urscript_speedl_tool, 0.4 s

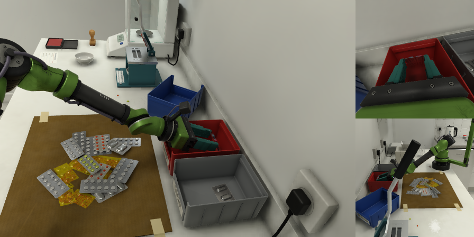R 150 477 585, 92 34 21, 23 0 -97, 48. Camera 539, 7 58 81, 99 -12 0

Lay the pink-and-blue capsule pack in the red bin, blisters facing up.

speedl(in_tool([-0.026, 0.001, -0.018, 0.00, -0.27, -0.01]), a=5)
rq_move(128)
